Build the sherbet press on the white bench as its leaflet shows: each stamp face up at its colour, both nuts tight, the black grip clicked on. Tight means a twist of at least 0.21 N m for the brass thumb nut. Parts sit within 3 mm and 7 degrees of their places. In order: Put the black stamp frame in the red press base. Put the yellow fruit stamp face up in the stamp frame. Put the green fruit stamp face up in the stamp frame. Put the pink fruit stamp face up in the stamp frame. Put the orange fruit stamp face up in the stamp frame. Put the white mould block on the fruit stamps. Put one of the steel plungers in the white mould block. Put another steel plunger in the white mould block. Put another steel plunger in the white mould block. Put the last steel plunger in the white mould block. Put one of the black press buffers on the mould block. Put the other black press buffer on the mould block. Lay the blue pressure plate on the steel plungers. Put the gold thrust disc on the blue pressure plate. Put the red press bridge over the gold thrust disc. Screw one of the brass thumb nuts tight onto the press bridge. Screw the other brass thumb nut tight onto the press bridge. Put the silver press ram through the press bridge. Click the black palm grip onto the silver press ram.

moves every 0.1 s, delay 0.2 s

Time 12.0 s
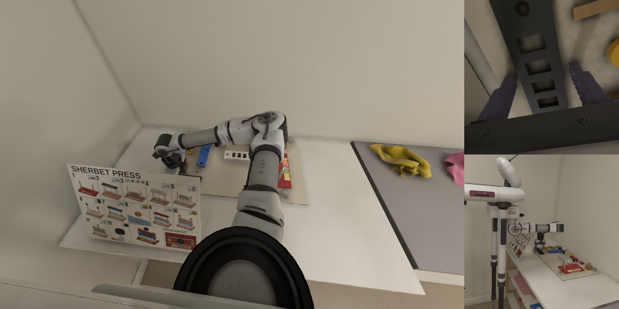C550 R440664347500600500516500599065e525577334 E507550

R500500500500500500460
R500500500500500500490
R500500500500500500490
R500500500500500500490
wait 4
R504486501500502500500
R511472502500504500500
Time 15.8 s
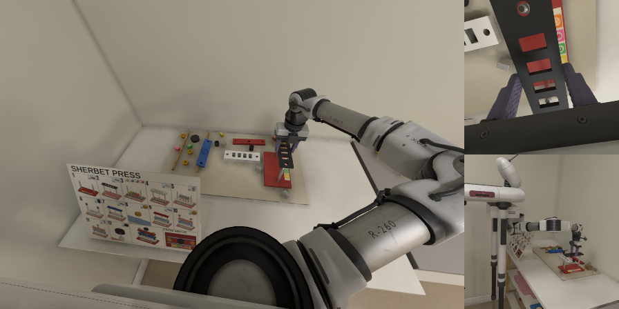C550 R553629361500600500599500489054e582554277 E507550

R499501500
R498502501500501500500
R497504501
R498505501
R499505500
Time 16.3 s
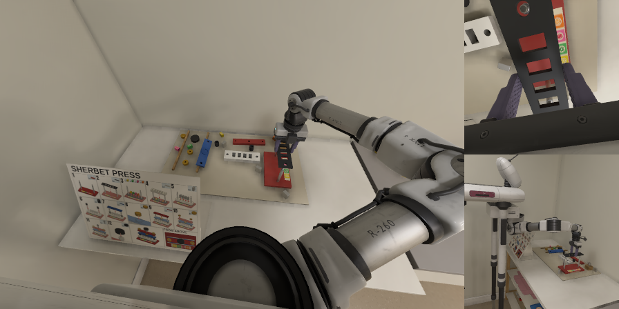C550 R552630361500600500599500488054e582554278 E507550

R500505500
R500506500
R500506500
R500505499
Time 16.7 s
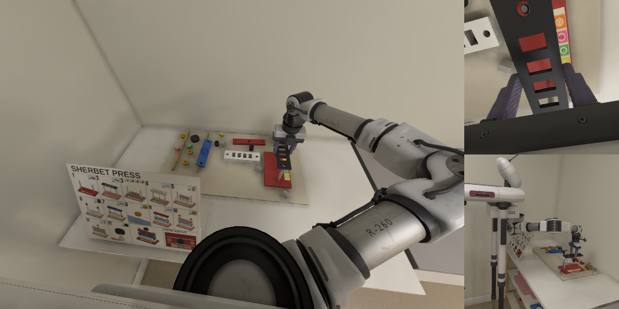C550 R552632362500600500599500488054e582556279 E507550

R500505499
R500505500
R500505501
R500505500
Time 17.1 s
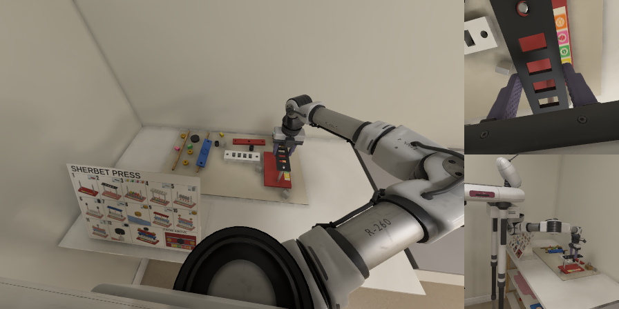C550 R552635361500600500599500488054e582557279 E507550

R500505500
R500504500
R500503500
R500502500
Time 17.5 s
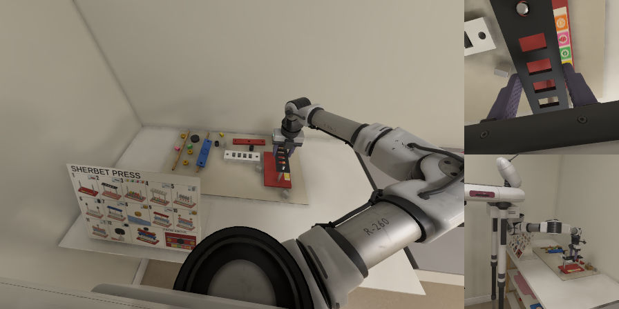C550 R552637361500600500599500488054e582558279 E507550

hold
hold
hold
R499506500
R499512499
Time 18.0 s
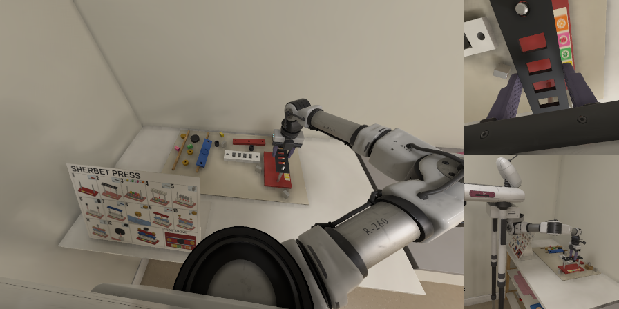C550 R552637361500600500599500488054e583558279 E507550

R499519499
R499525500
R499528500
R499527500500499501500
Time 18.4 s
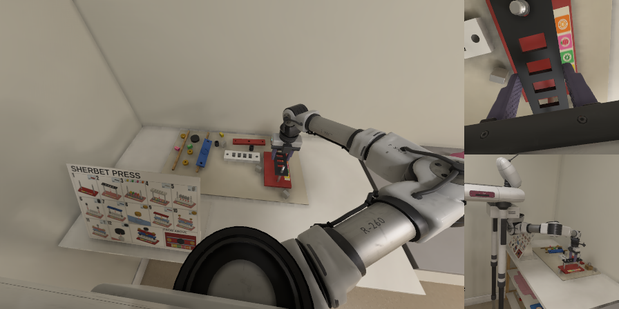C550 R552645361500600500599500487054e583562281 E507550

R499527500
R499526500
R499518500
R499509500
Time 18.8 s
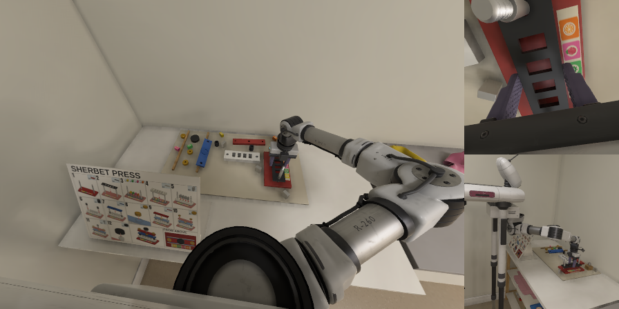C550 R552657361500600500599500487054e583569282 E507550

hold
hold
R499501500500500500510
hold
hold
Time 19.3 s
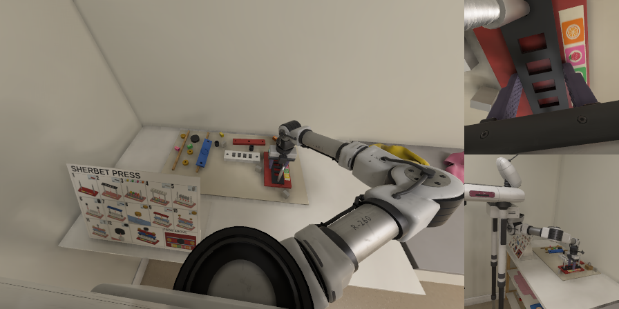C550 R552660361500600500599500488054e583570283 E507550

hold
hold
hold
R500485500500499500500
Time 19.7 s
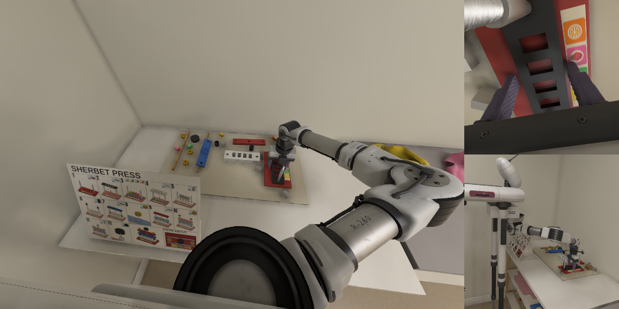C550 R552660361500600500599500488064e583570283 E507550

R497469503500497500500
R488460510499489500500
R478461518498480500500
R470469526497471500500
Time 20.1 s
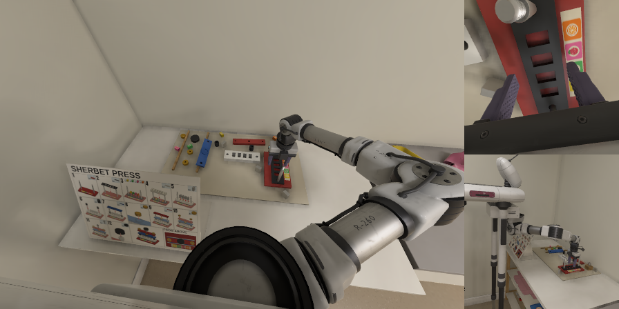C550 R549649363500600500600500495064e582564284 E507550

R463478530496465499500
R460486533497463498500
R460493533497462498479
R460498534497462498500
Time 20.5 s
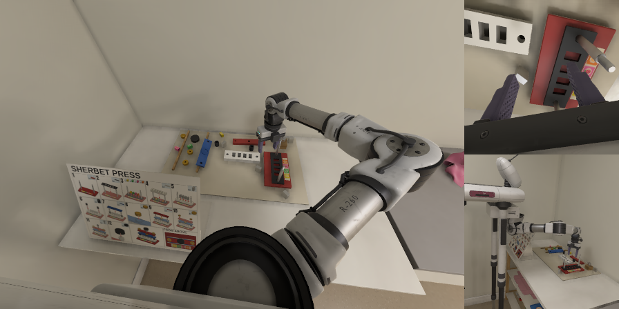C550 R534638376502600495590500544064e572562299 E507550

R460501534498462498500
R460504534498462497500
R461506534499462497500
R461509535499462497500
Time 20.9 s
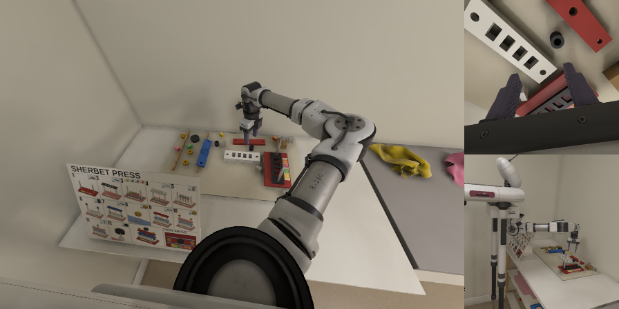C550 R517638391509599494551500586042e556565317 E507550

R461511535500462496500
R460513535501461496500
R460516536501462496500
R462519535501463497500
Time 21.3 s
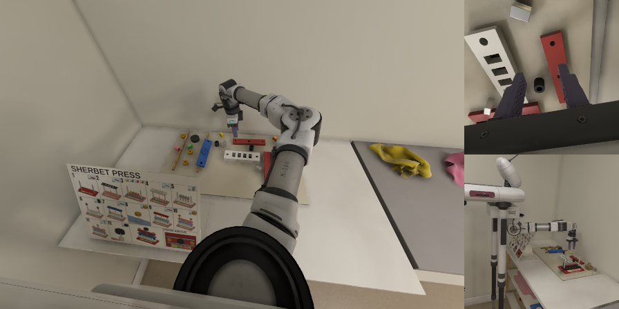C550 R499643406516599500495501600043e536570330 E507550

R465522532502466497500
R474524524502475498500
R485523514502485499500
R495515506
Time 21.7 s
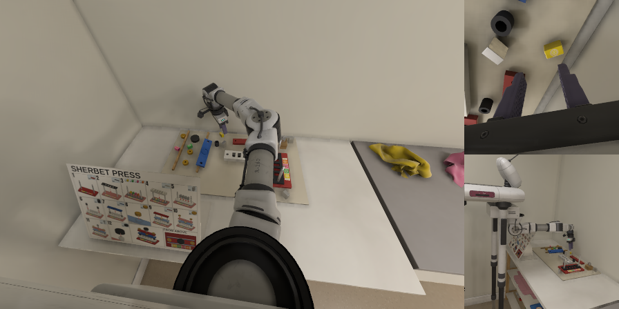C550 R484652419517598509450501586043e517578336 E507550

hold
hold
R500500500500500500500
hold
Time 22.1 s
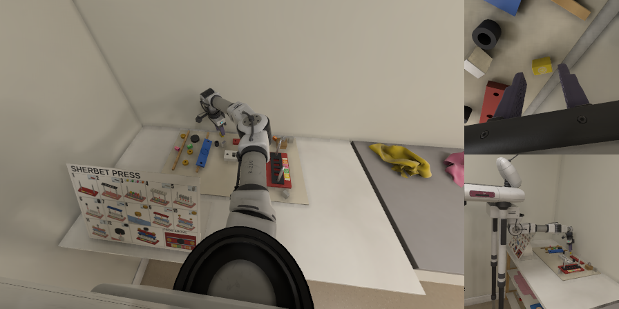C550 R483655421517598511445500584043e515581336 E507550

hold
R499505501
R498509501
R499511500
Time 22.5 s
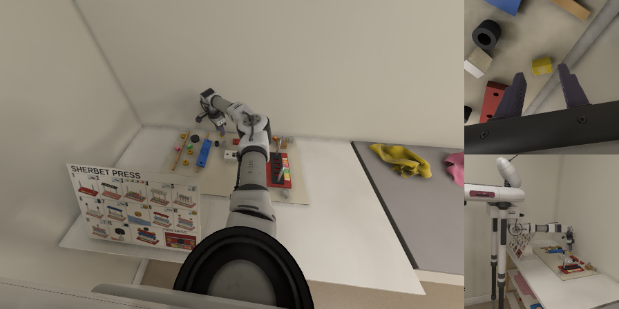C550 R482656421517598511445500584043e514581336 E507550

R500510500
R500506500
R500502500
hold
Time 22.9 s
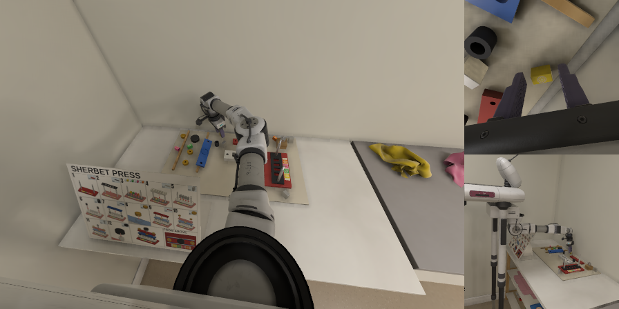C550 R482660421517598511445500583043e513583336 E507550

R500500500500500500460
R500500500500500500460
R500500500500500500460
hold
R500500500500500500462
hold
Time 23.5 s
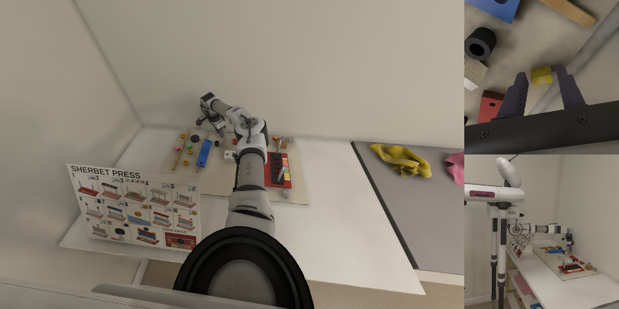C550 R482660421517598511445500583026e513583336 E507550

hold
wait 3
R505489496500504500500
R511478490500510500500
R522475479500520500500
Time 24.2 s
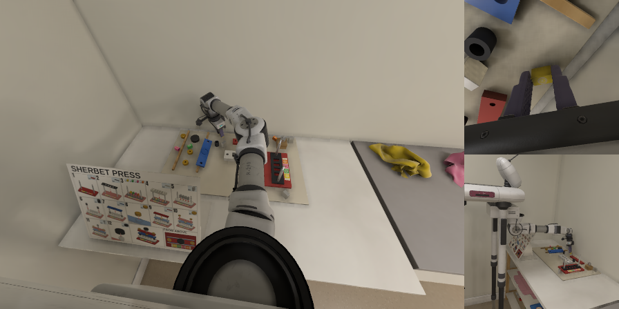C550 R483659420518598511447500585026e514582336 E507550

R531480469500529501500
R537485464500533501500
R538488463499535500500
R538490462499536500500
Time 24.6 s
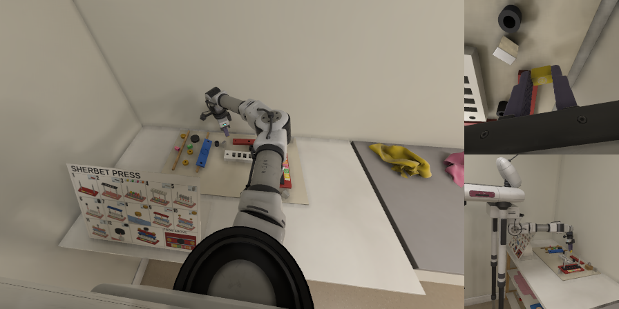C550 R495650408520598505483499598026e532574331 E507550

R538492462499536500500
R538494462499536500500
R537495462499536500500
R537496462499536501500
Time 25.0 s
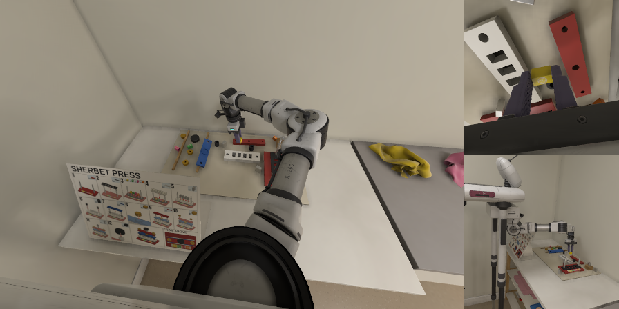C550 R512646392519598493536499593026e549569323 E507550

R537497462499536501500
R537498462499536500500
R537500462499536500500
R537501463500536500500
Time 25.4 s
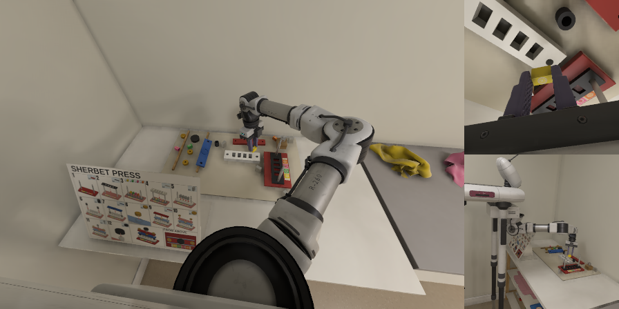C550 R528645375512598484579500561026e565565309 E507550

R537503463500536500500
R535506464499535500500
R533510467499532501500e523505462
R523516477500523500500
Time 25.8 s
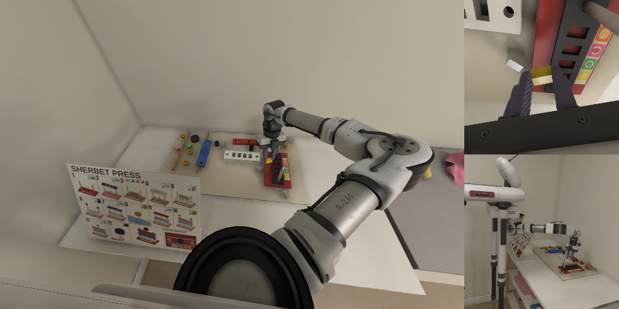C550 R544646359502598480599500512026e577563292 E507550

R513519487500513500500
R505513495
R502504499500501500500
hold
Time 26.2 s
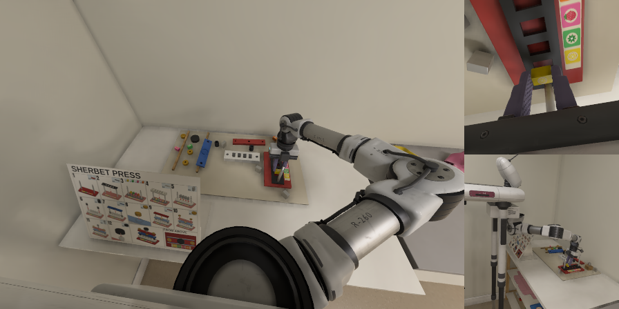C550 R550653352497598480599500488026e582567284 E507550

R500500500
hold
R500503500
R500504500
R500505500
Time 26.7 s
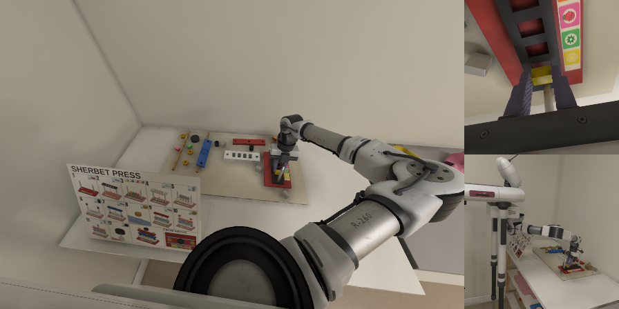C550 R551653352497598480599500488026e582567284 E507550

R500504500
R500504500
R500505500
R500505500
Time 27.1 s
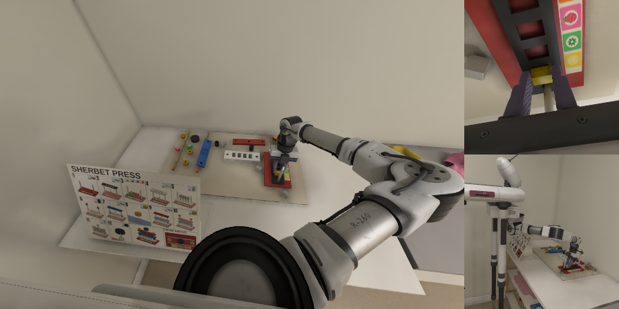C550 R551655352497598480599500488026e582568284 E507550

R500503500
hold
hold
R500500500500501500510
